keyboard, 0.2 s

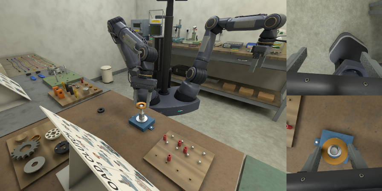R -14 344 532, -14 94 -31, -92 -1 39, 54. L 620 242 724, 0 100 0, -79 0 -61, 110. Base. Camera 464, -1 49 87, 100 1 0

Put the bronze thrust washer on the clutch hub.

R> f15 x5
